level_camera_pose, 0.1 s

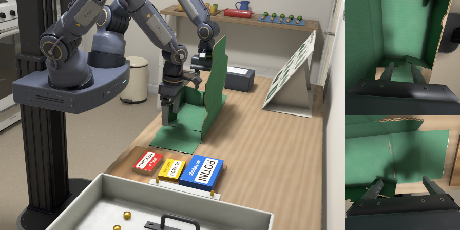R 27 589 1339, 0 100 0, -31 0 -95, 110. L 156 560 1569, 1 100 -1, -94 1 34, 47. Base. Camera 644, 2 40 92, 100 -6 0
R507647585500600500469500405110 L539640642501600499406501534047 B500500500

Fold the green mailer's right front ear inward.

R505644588499600500469500405100 L539642643500600500406500534048
